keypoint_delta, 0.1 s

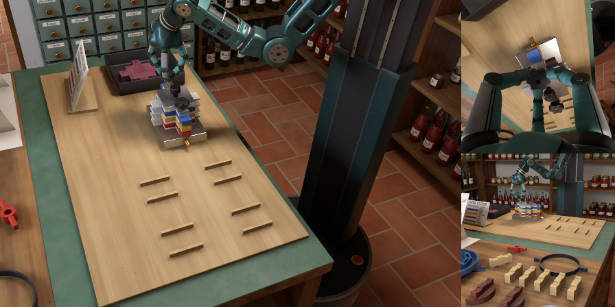R -143 689 1146, 0 100 0, 86 0 -50, 29, tips 0 -23 151, 20 11 151, -20 11 151. Base. Camera 856, 4 65 76, 100 -6 0

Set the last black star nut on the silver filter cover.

R500504500513500493487500508t500511496i486491493m515491493 B500500500
